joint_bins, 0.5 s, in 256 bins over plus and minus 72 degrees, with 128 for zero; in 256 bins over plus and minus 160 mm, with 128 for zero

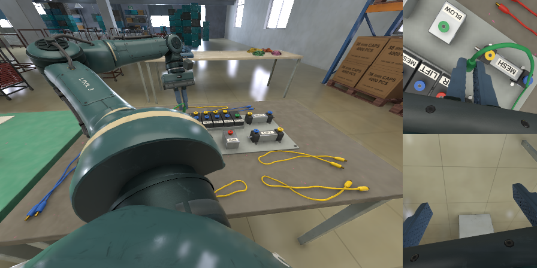R joints 120 93 -76 110 -82 112 -162, 335 -471 266, 34 0 -94, 0 100 0, 110. L joints 60 126 -61 98 129 -99 72, 177 548 171, 1 -39 -92, -100 -7 1, 11. Torso joints 262. Base. Head 68 39. Camera 62 79 420, 29 72 -63, 93 -38 0

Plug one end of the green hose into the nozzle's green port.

128 128 128 128 128 128 128 255 139 123 104 130 148 137 133 0 128 128 128 128 128 128
